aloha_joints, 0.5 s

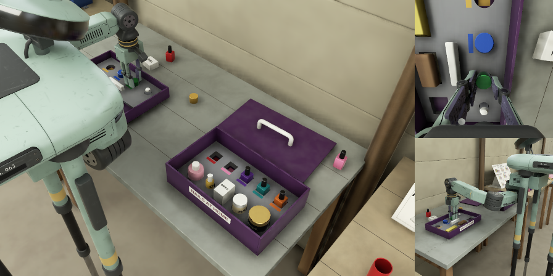R joints -103 98 80 110 80 96 78, 538 336 44, 0 0 -100, 100 7 0, 30. Torso joints 572. Base. Camera -52 -684 914, 48 51 -71, 74 -68 1
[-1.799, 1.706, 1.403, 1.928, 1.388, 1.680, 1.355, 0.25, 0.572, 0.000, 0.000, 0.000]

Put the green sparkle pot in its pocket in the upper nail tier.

[-1.800, 1.704, 1.405, 1.928, 1.390, 1.678, 1.357, 0.35, 0.572, 0.000, 0.000, 0.000]
